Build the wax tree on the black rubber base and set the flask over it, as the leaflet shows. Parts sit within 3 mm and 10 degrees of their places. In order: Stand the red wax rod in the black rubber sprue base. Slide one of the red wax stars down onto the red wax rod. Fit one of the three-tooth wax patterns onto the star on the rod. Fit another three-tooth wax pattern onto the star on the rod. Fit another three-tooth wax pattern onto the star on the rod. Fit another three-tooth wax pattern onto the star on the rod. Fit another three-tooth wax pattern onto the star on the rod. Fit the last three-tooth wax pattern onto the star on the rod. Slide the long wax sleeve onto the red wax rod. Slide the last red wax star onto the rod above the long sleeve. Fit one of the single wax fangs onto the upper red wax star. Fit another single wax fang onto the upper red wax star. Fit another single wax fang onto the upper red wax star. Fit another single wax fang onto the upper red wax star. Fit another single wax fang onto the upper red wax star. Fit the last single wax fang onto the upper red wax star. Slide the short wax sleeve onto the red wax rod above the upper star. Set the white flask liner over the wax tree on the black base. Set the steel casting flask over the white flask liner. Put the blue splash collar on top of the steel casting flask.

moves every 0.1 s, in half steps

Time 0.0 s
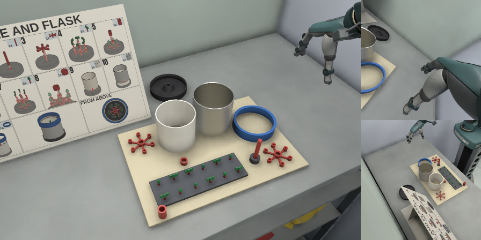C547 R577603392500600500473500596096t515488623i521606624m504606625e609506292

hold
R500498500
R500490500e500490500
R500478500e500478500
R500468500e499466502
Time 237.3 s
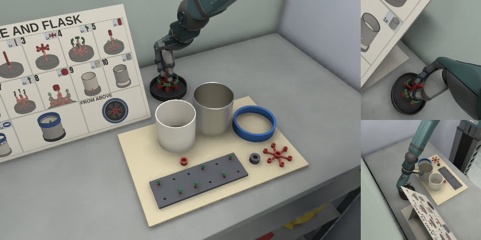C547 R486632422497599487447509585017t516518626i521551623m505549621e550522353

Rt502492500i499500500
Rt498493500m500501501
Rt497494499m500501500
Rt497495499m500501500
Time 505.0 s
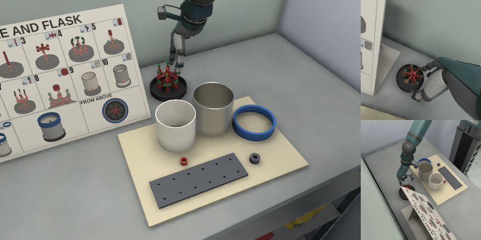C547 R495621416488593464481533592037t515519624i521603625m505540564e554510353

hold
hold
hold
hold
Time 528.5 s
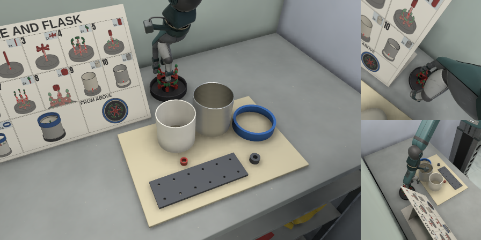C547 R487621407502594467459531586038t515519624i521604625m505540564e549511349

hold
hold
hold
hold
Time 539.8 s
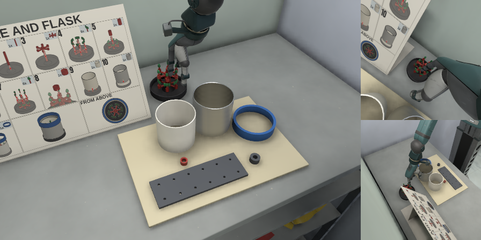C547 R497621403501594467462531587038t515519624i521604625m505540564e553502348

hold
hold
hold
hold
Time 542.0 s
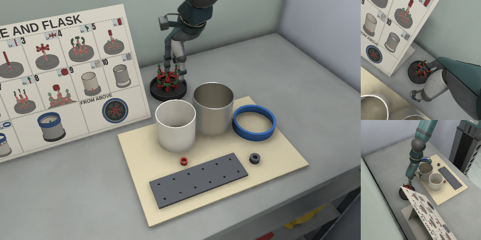C547 R495617402501595467460530587038t515519624i521604625m505540564e552500346

R483508489
R491514495
R498516499
R500514500
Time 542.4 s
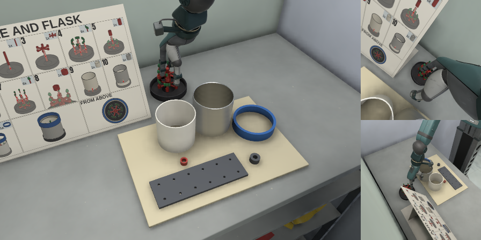C547 R492619400502594467459531586038t515519624i521604625m505540564e551502346

R500510500
R500510500
hold
hold
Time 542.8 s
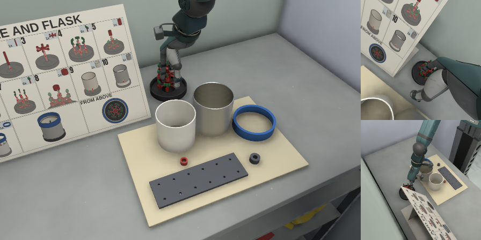C547 R492621400502594467459531586038t515519624i521604625m505540564e550503347

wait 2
R502500501
hold
R503498503
hold
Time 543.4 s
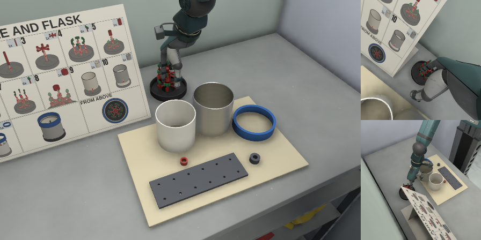C547 R493621401502595467459530586038t515519624i521604625m505540564e550503347

hold
R503500500
hold
R503500500
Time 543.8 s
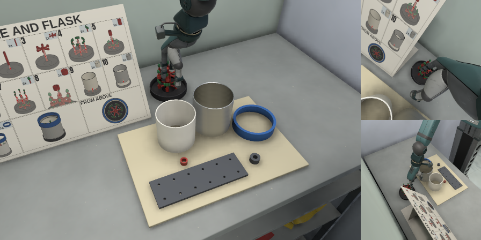C547 R493621401502595467459530586038t515519624i521604625m505540564e551503347

hold
R501500498
hold
hold
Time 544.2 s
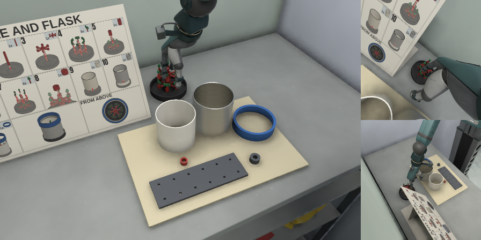C547 R493621400502595467459530586038t515519624i521604625m505540564e551503347

hold
hold
hold
hold
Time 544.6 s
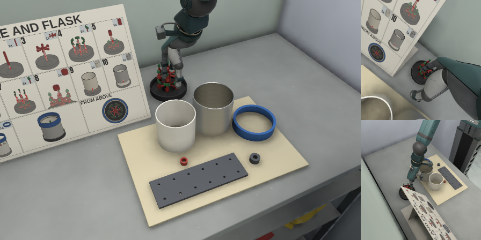C547 R493621400502595467459530586038t515519624i521604625m505540564e551503347

hold
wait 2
R500500497
hold
R498496499
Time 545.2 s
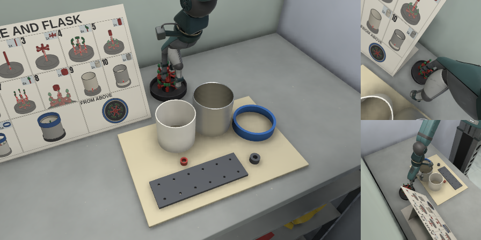C547 R493621400502595467459530586038t515519624i521604625m505540564e551502347

R498494499
R498490499
R498488499
R498486499
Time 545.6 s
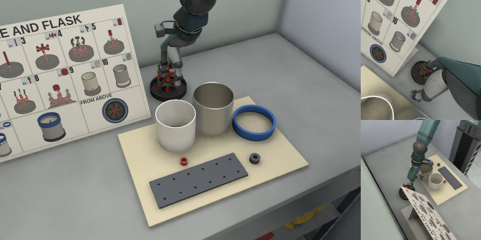C547 R493619400502595467459530586038t515519624i521604625m505540564e551501346

R498484499
R500476500
R500470500
R500466500
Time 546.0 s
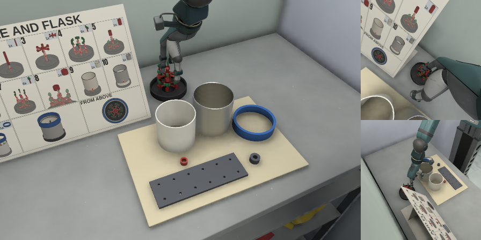C547 R492615400502595467459530586038t515519624i521604625m505540564e552498345

R500470500
R500482500
hold
hold
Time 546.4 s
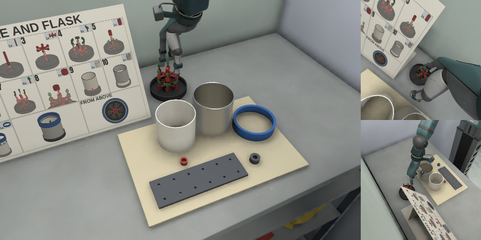C547 R492611400502595467459530586038t515519624i521604625m505540564e553495344

R500500500
Rt506483500i501503499m500498506
Rt506481500i501497501m500499507
Rt505484500i502483504m500499506
Ri503483504m501498505
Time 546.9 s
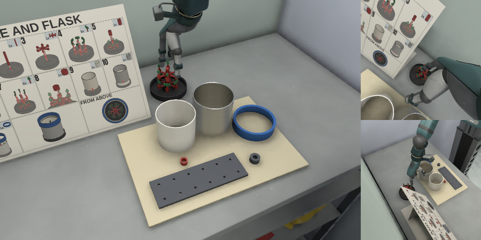C547 R492611400502594467459530586051t521503625i522600626m505539570e553496344

Ri502483503m501498504
Ri500483501m500498504
Ri499483500m500498504
Ri499483499m500498504
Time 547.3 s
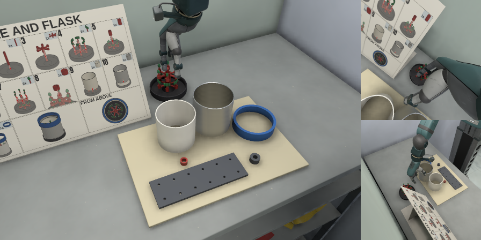C547 R492611400502594467459530586040t521501625i523576629m506536575e553496344

Ri499483498m500498503
Ri498483497
Ri498484496
hold
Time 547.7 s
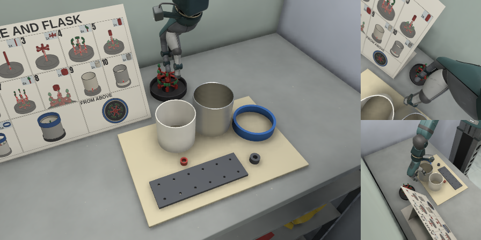C547 R492611400502594467459530586029t521501625i521556626m506534578e553496344

Ri500494497
R501498498i500497498
R499488489501494498500i500497498
R497478475503484497500i500496497
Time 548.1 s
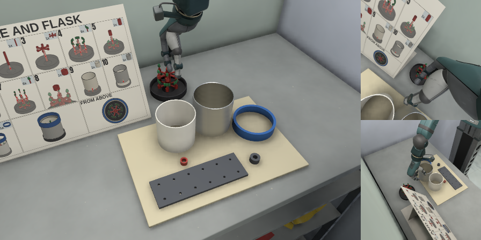C547 R492610399503595468457530585026t521501625i521549623m506534578e553495343

R498484449507470495500
R498498423509458492500i500497497
R496508401512446492500i499497497
R496510385515436491500i499497497
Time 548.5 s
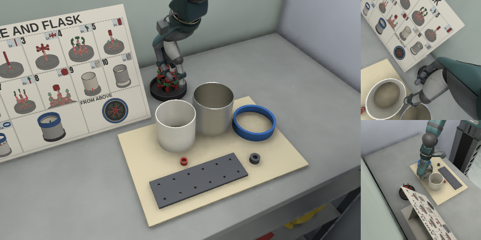C547 R492609385515596477436528571023t521501625i521544619m506534578e551488337

R497510374516430490500i499496496
R497512371516428490500i500496496
R496528373518428491500
R494550384518428491500
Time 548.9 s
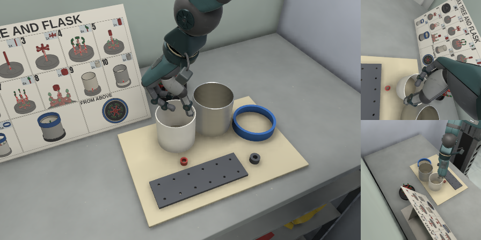C547 R492612360528596501410526534021t521501625i520540614m506534578e548482325

R499578416517432488500
R502594450516440490500
R505592481514458493500
R504578501508476496500
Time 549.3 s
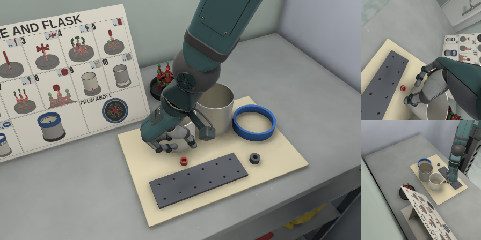C547 R493630349529592525405531497021t521501625i520539614m506534578e539492323

R505556507504488498500
R502538504
R502520501
R500508500500500500500
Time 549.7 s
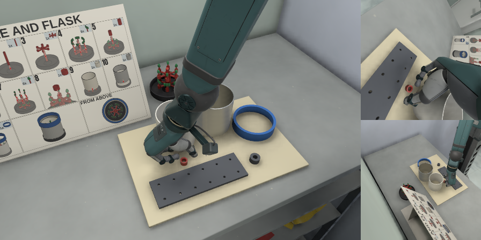C547 R493639350529591528406532493021t521501625i520539614m506534578e536499325

hold
hold
R500510500
R499522502
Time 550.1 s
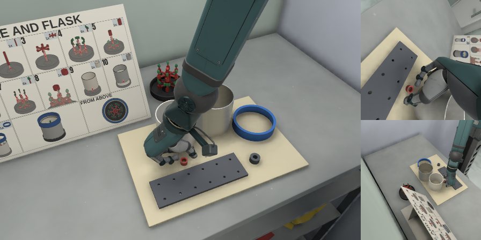C547 R493640350529591528406532493021t521501625i520539614m506534578e535500325

R499524502
R502518501
R503510500
hold
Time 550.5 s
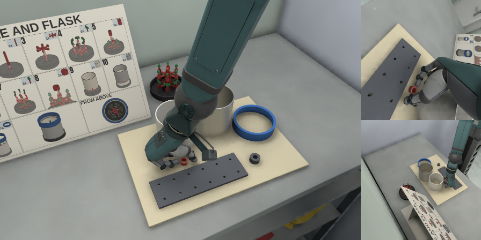C547 R494644351529591528406532493021t521501625i520539614m506534578e534503326

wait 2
Rt498506501
hold
Rt499506500
Rt500506500
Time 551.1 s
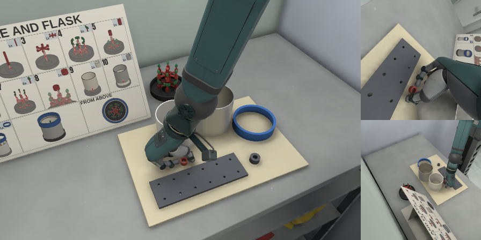C547 R493643351529591528406532493015t520507625i520539614m506534578e534503326

Rt500506500
Rt500506500
Rt500506500
Rt501506500
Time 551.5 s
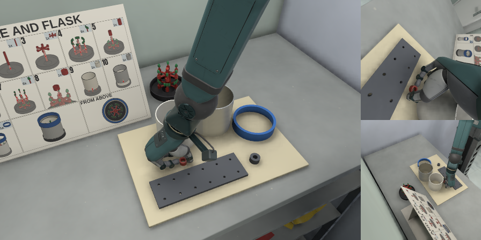C547 R493643351529591528406532493011t520511625i521540614m506534578e534503326

hold
hold
R500494500t501506500
R500486500i499499499
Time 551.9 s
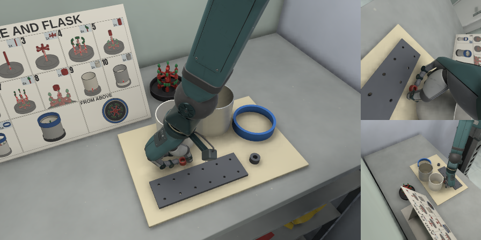C547 R493643351529591528406532493010t520513625i521541615m506534578e534503326

R500478500
R500474500
R500482500
hold
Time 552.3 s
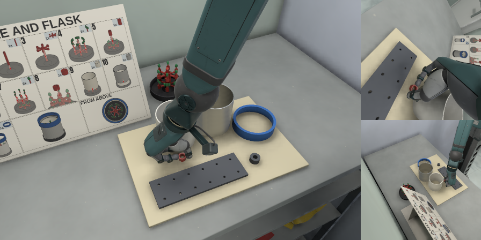C547 R493639351529591528406532493009t520513626i520541615m506534578e535499325

hold
hold
R503482500
R510462498
R520442498501498498500
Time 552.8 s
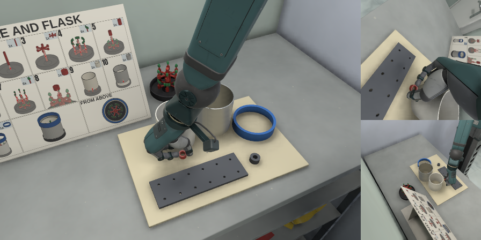C547 R494635350529591528406532493009t520513626i520541615m506534578e537496324

R532430503
R537420525501504498500
R535420555501512498500
R523432589500520500500
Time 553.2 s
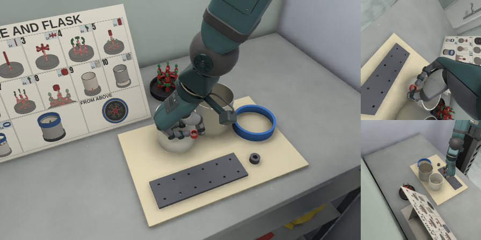C547 R501619355530591529406533496009t520513626i520541615m506534578e546483324

R511450610499526502500
R502470623499528502500
R500486629497530500500
R496498631496530502500
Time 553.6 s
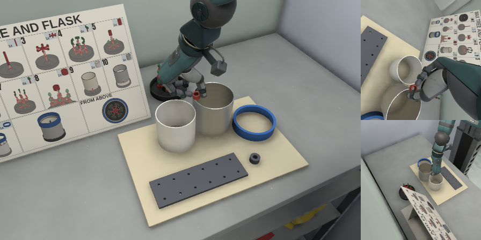C547 R502612379534592520406532514009t520513626i520541615m506534578e552484333

R490506629497526503500
R477512623499518502500
R461516618498512499500
R447518606
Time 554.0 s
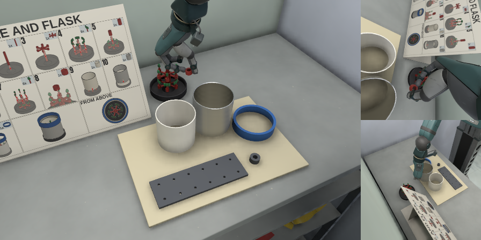C547 R497614404537592513409533527009t520513626i520541615m506534578e551498344

R440520596
R444522575
R452526556503496500500
R467528535
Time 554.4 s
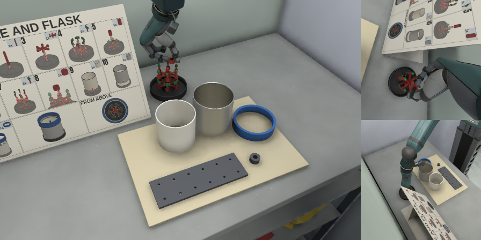C547 R486618421538592513410534527009t520513626i520541615m506534578e547522351

R480528518
R492518506
hold
hold
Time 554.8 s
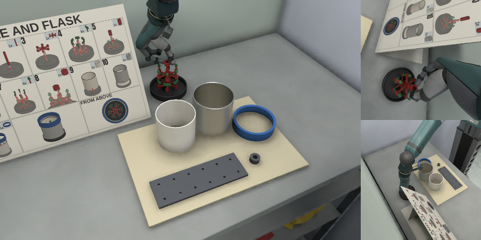C547 R484622423538592514410533527009t520513626i520541615m506534578e547531351

hold
R497506497503490497500
R497512495504480495500
R497514495504482495500
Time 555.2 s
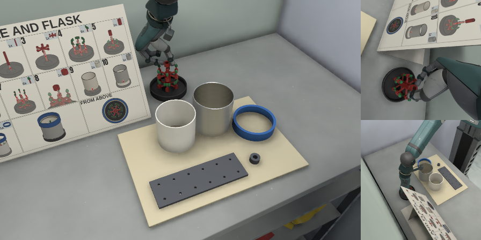C547 R483623423538591518409535521009t520513626i520541615m506534578e546532351

R498512496503488497500
R500512500
R500512500
R500512500
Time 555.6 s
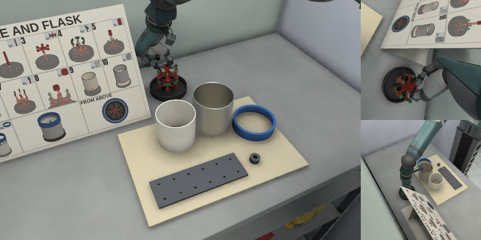C547 R483626423539590521408536516009t520513626i520541615m506534578e546535351

R500512500
R500510500
R500510500
R500508500
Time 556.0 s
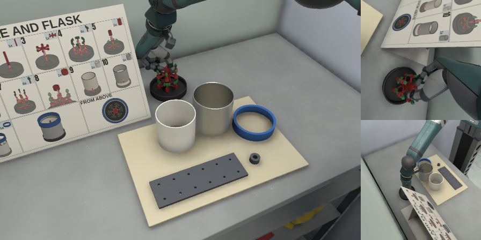C547 R483628423539590521408536516009t520513626i520541615m506534578e546537350

hold
hold
hold
hold
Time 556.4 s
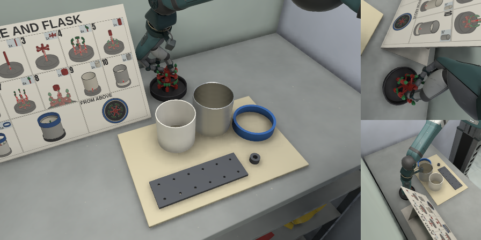C547 R483628423539590521408536516009t520513626i520541614m506534578e546538350

hold
hold
hold
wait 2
R501500498
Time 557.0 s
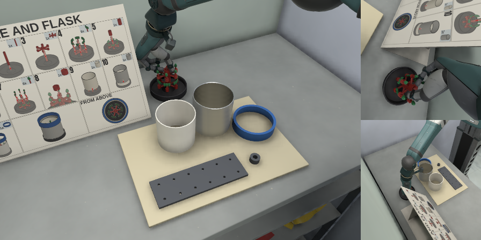C547 R483628423539590521408536516009t520513626i520541614m506534578e546538350

hold
R503500500
hold
hold
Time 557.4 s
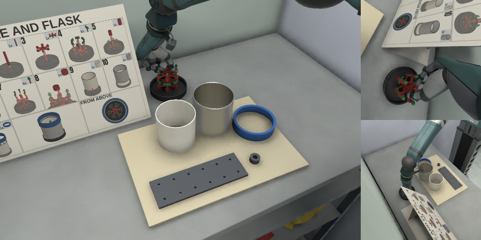C547 R483628422539590521408536516009t520513626i520541614m506534578e546537351

hold
hold
Rt502495500i500499500
Ri500499500
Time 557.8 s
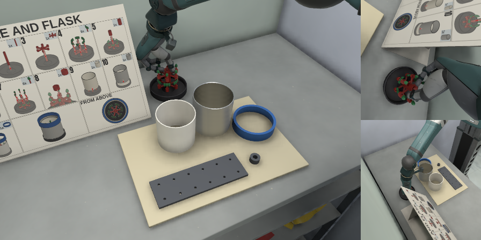C547 R483628422539590521408536516009t520513626i520541615m506534578e546537351

Ri499500500
Rt502495500i500501500
Rt500496500
Rt499496500
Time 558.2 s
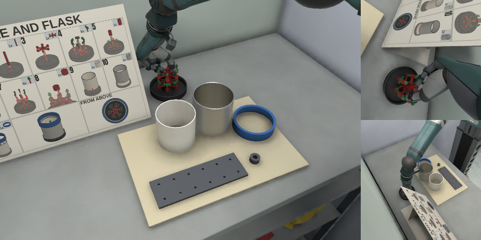C547 R483628422539590521408536516016t523506626i520541615m506534578e546537351

Rt498497500
hold
hold
R497496500t500502499
R497490500t500502499
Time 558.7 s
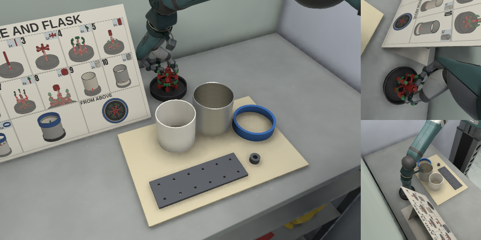C547 R483628423539590521408536516019t521504626i520541615m506534578e546537350

R497478500
R500466500
R500458500
R501460498
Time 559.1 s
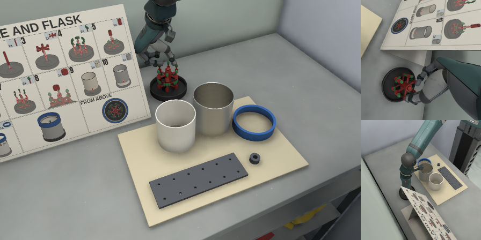C547 R483622423538590521408536516017t521506625i520541615m506534578e546531350

R500476500
R500490500
hold
hold
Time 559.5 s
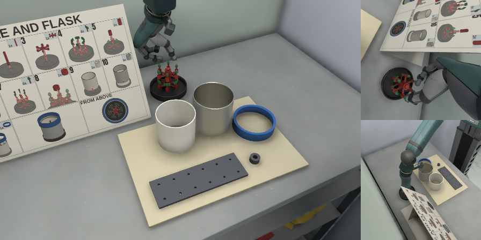C547 R483619422539590521408536516017t521506625i520541615m506534578e546528350

Rt494514499i500503503m500500493
Rt494514500i500514508m500500492
Ri500515507
Ri499515506m500502495
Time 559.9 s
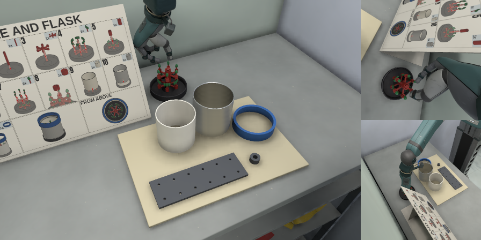C547 R483619422539590521408536516010t516519625i521554622m506534570e546528350

Ri499516505m500503496
Ri500516504
Ri500516503m500503497
Ri501517502m500503497
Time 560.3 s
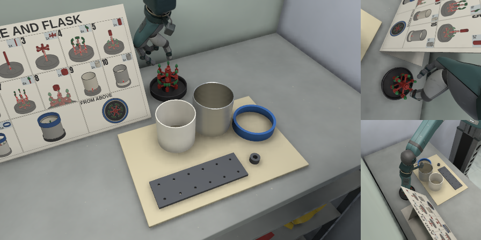C547 R483619422539590521408536516021t515520625i520574627m506538566e546528350

Ri500517501
Ri501517499m500502499
Ri500514499
Ri500511499
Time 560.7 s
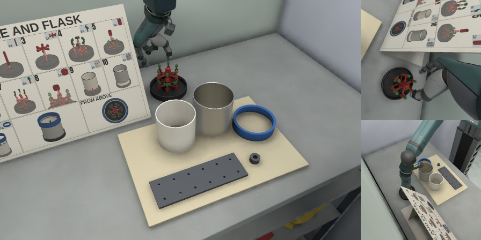C547 R483619422539590521408536516033t515520625i521595627m506540564e546528350

R502498501i500507499
R508484506499506502500i501509498
R518472512497516503500
R537470518492536506500
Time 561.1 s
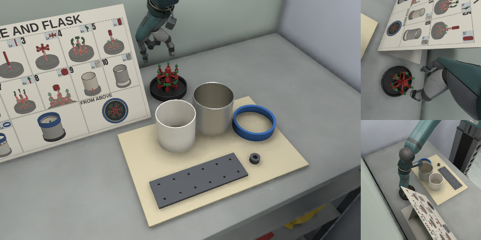C547 R486615424538591516409534523037t515520625i521602625m506541564e547525351

R556478510487554510500
R569488479485566516500i500503499
R574494444483570517500
R572498435485566516500
